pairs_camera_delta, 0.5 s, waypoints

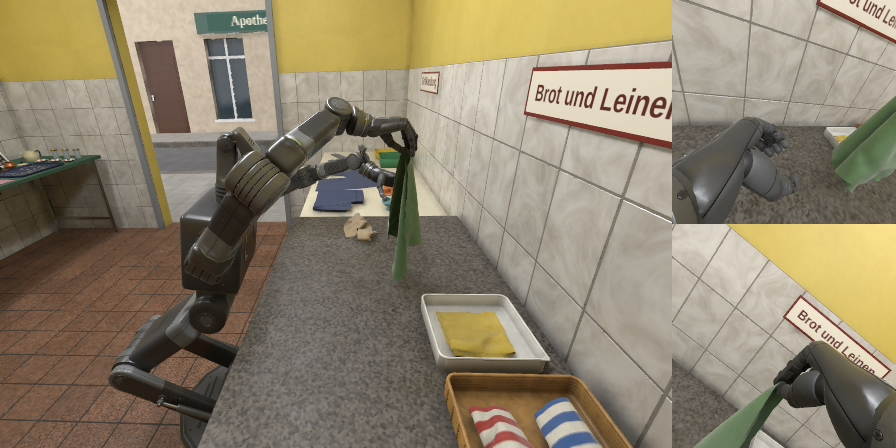R 196 -196 892, 59 70 39, 80 -58 -16, 0, tips 15 42 124, 22 50 126, 6 50 126, -13 47 121, -28 49 109. L 205 -97 1184, 8 88 -47, -99 13 6, 42, tips 15 -18 124, 21 -75 125, 4 -75 125, -12 -76 122, -28 -78 109. Base. Camera 604, -3 -91 -41

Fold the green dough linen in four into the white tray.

R: position x=+0 y=+0 z=+0 grip=+1 thumb thumb_x=+5 thumb_y=+35 thumb_z=-19 index index_x=-3 index_y=-21 index_z=-11 middle middle_x=-1 middle_y=-11 middle_z=-6 ring ring_x=+0 ring_y=+0 ring_z=+0 little little_x=+1 little_y=+0 little_z=+0 | L: position x=+0 y=+0 z=+0 grip=-1 thumb thumb_x=+0 thumb_y=+0 thumb_z=+0 index index_x=+0 index_y=-1 index_z=+0 middle middle_x=+0 middle_y=+0 middle_z=+0 ring ring_x=+0 ring_y=+0 ring_z=+0 little little_x=+0 little_y=+0 little_z=+0 | base forward=+0 left=+0 turn_left=+0.0
